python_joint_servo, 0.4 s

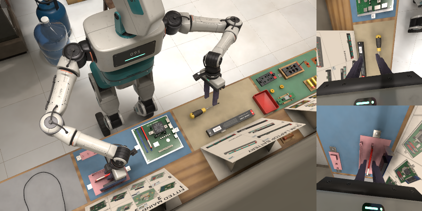R joints 82 40 -94 86 -108 93 -43, 513 -309 35, 0 -31 -95, 100 -1 0, 21. L joints 75 70 -62 130 -104 95 -28, 422 297 178, 34 5 -94, -94 -9 -34, 50. Torso joints 350. Base. Camera 770 -302 1335, -34 27 -90, 46 89 9
right.servo_j([1.425, 0.707, -1.645, 1.500, -1.888, 1.631, -0.744])
right.gripper.move(0.021)
left.servo_j([1.301, 1.221, -1.082, 2.275, -1.808, 1.666, -0.489])
left.gripper.move(0.050)
torso.move(0.350)
base.move(0.000, 0.000, 0.000)

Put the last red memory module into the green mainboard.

right.servo_j([1.424, 0.709, -1.643, 1.499, -1.885, 1.628, -0.748])
right.gripper.move(0.000)
